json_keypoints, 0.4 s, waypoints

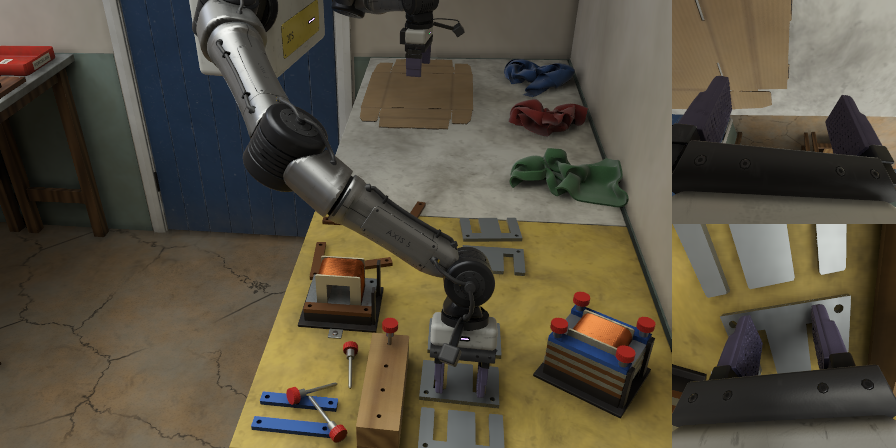R 555 -580 25, 4 -28 -96, -99 -15 0, 50. L 262 364 179, 0 0 -100, 0 -100 0, 94. Base. Camera 649 -1330 793, -30 79 -54, 94 33 -4
{"right": {"points": [549.7, -546.4, 140.0, 589.6, -575.3, 25.1, 519.9, -585.7, 25.1]}, "left": {"points": [262.5, 364.3, 298.8, 262.4, 307.3, 178.8, 262.3, 421.3, 178.8]}, "base": [0.0, 0.0, 0.000]}

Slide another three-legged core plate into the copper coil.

{"right": {"points": [549.4, -546.3, 135.2, 569.7, -578.1, 20.3, 539.6, -582.6, 20.3]}, "left": {"points": [262.6, 364.3, 298.8, 262.5, 307.3, 178.8, 262.4, 421.3, 178.8]}}
